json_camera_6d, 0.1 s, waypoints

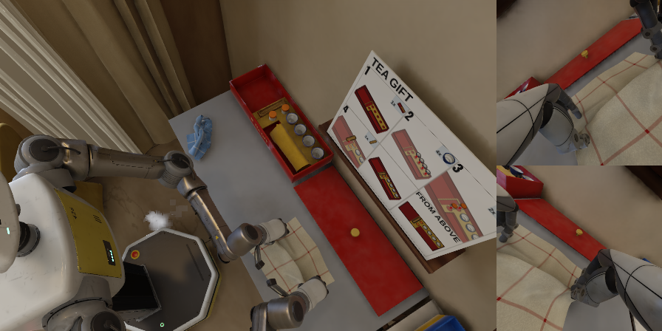R 199 406 1032, 6 39 92, 87 -47 14, 0, tips 17 43 135, 23 53 135, 6 54 135, -12 52 132. L 103 263 1133, 6 39 92, -87 47 -14, 20, tips 14 -26 134, 16 -76 136, 7 -47 80, -11 -43 72. Base. Camera 1169, -6 -39 -92
{"right": {"position": [0.199, 0.406, 1.032], "rotation": [-0.486, -0.792, 0.369, 0.872, -0.468, 0.143], "gripper": 0.000, "thumb": [0.017, 0.043, 0.135], "index": [0.023, 0.053, 0.135], "middle": [0.006, 0.054, 0.135], "ring": [-0.012, 0.052, 0.132]}, "left": {"position": [0.103, 0.263, 1.133], "rotation": [0.483, 0.793, -0.372, -0.873, 0.467, -0.139], "gripper": 0.020, "thumb": [0.014, -0.026, 0.134], "index": [0.016, -0.076, 0.136], "middle": [0.007, -0.047, 0.080], "ring": [-0.011, -0.043, 0.072]}, "base": [0.000, 0.000, 0.000]}

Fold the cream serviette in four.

{"right": {"position": [0.200, 0.406, 1.032], "rotation": [-0.492, -0.788, 0.370, 0.869, -0.471, 0.152], "gripper": 0.000, "thumb": [0.020, 0.066, 0.125], "index": [0.021, 0.039, 0.129], "middle": [0.006, 0.049, 0.132], "ring": [-0.012, 0.052, 0.132]}, "left": {"position": [0.103, 0.265, 1.137], "rotation": [0.485, 0.792, -0.372, -0.872, 0.467, -0.143], "gripper": 0.019, "thumb": [0.015, -0.025, 0.134], "index": [0.016, -0.076, 0.135], "middle": [0.007, -0.047, 0.080], "ring": [-0.011, -0.043, 0.072]}, "base": [0.000, -0.001, 0.000]}
